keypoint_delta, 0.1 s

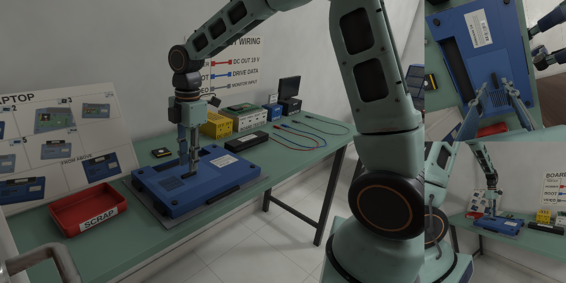R -58 358 647, 0 100 0, 65 0 -76, 34. Base. Camera 440, 1 42 91, 100 -3 0

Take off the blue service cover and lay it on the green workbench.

R501507500500501500500501500
